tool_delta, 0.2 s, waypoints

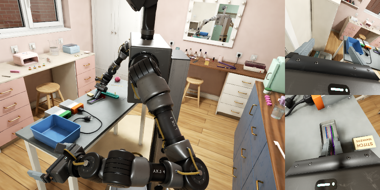R -347 781 1386, -41 72 -57, -81 0 58, 13. L -280 497 435, -87 31 38, 37 -9 93, 110. Base. Camera 811, 4 46 88, 100 -8 0

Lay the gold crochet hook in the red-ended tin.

R500505463500501500500 L500500500500499501500 B500500500
